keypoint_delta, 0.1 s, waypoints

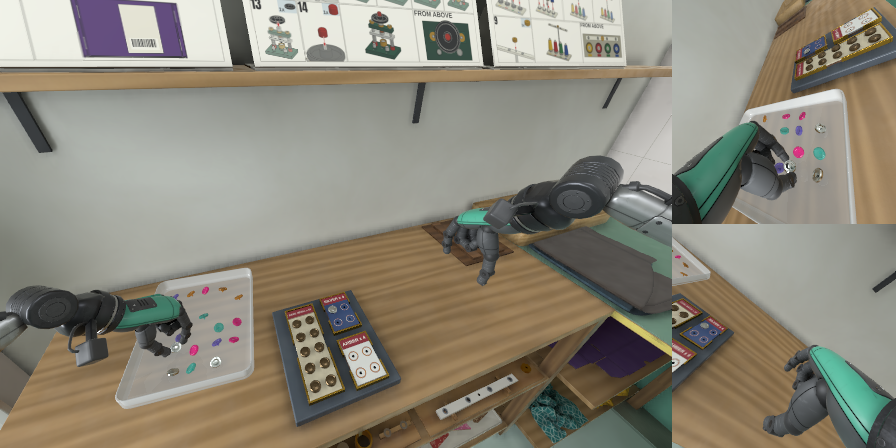R 241 321 373, 1 100 0, -36 0 93, 49, tips 15 3 125, 15 91 125, 6 43 74, -10 40 66, -22 39 60. L -311 484 308, 0 100 -1, -63 0 -78, 8, tips 15 -30 125, 15 -62 125, 7 -44 72, -10 -40 64, -21 -39 58. Base. Head -6 26. Camera 522, 1 54 84, 100 -1 0

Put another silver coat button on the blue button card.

R500500499502500496499500505t500500500i500500500m500500499r500500499l500501499 L580480520505500502495500498t500499499i500502499m500500500r500500501l501500501 B500500500 E499501
